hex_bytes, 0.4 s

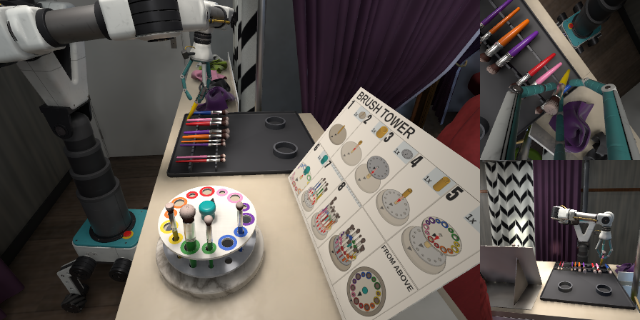R -163 364 972, -16 99 -1, -41 -6 91, 27, tips 0 -15 199, 25 15 200, -13 7 200. Base. Camera 466, 0 56 83, 100 0 0

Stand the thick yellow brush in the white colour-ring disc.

88B8397DC7E68487FFE258008127EC7F77F47F38187F67F5800800800
